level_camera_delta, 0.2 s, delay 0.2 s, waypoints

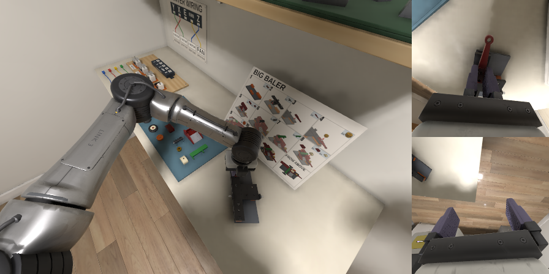R 351 283 -118, 0 100 0, 83 0 -55, 94. L 113 531 235, -1 100 0, 100 1 0, 13. Base. Head 34 54. Camera 602, 0 81 59, 100 0 0

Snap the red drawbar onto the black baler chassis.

L500513500500497499487 B500500500
